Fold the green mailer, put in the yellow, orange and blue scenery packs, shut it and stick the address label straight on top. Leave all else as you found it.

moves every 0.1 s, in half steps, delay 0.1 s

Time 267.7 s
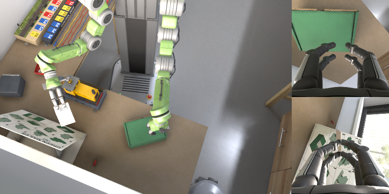C567 R400810364533542415515409461000t518496646i518507646m482506646r482495645e424815471 L521830342500600499597500526023t518520647i518480647m482480646r482520647e529789416

R611502466
R613502470498498501500
R613502476497500499500
R614502480497502499500
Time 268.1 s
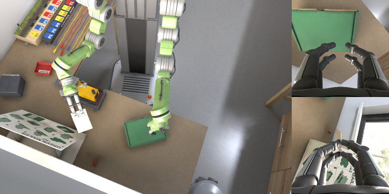C567 R420811357534542416516409461000t518496646i518507646m482506646r482495645e431816473 L522830342500600499597500526023t518520647i518480647m482480646r482520647e529789416

R614504487497504499500
R616504492496504499500t500509496i500482491m500483491r500510496
R616506499496504499500
R618508502497506499500
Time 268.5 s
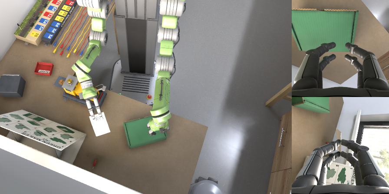C567 R446812353531540414515408463000t518496646i518507646m482506646r482494645e435817477 L522830342500600499597500526023t518520647i518480647m482480646r482520647e529789416

R615508507497506499500
R615508514496506499500e506510504 Le499498498
R616510520496506499500
R614510523495504498500
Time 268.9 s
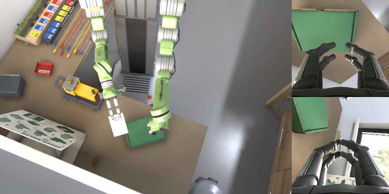C567 R467814354528538412513408464000t518496646i518507646m482506646r482494646e437818480 L522830342500600499597500526023t518520647i518480647m482480646r482520647e529789416

R613514523497504497500
R607522521497504497500
R585546499499502498500
R558566477504500501500
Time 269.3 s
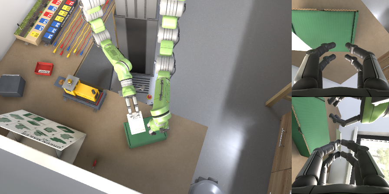C567 R490817358525535410510406466000t518496646i518507646m482506646r482494646e439819478 L522830342500600499597500526023t518520647i518480647m482480646r482520647e529789416

R528550477
R507520491
hold
hold
